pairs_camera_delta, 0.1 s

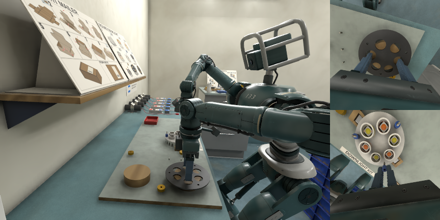R 106 84 925, -3 97 25, -84 -16 52, 12. L 75 198 572, -3 97 24, -5 24 -97, 70. Base. Camera 392, 3 -97 -25

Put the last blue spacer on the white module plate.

R: position x=+0 y=+5 z=+1 rotation rx=+0.0 ry=-0.1 rz=+0.0 grip=-3 | L: position x=+0 y=+7 z=+2 rotation rx=+0.0 ry=+0.0 rz=+0.1 | base forward=+0 left=+0 turn_left=+0.0
